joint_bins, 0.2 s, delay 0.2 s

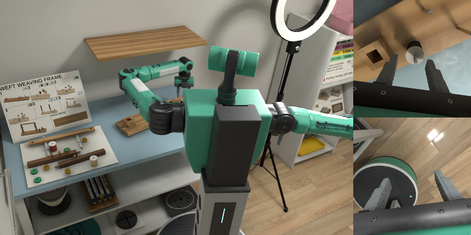R joints 0 80 -24 137 -115 81 -120, 336 -373 6, 0 0 -100, -16 -99 0, 76. L joints 86 25 -89 84 86 -88 58, 654 93 106, 0 0 -100, 0 -100 0, 48. Torso joints 576. Base. Camera -1032 308 1151, 81 -9 -58, -7 -100 5

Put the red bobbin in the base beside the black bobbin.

128 128 128 128 128 128 128 176 125 153 129 160 126 128 128 121 128 128 128 128
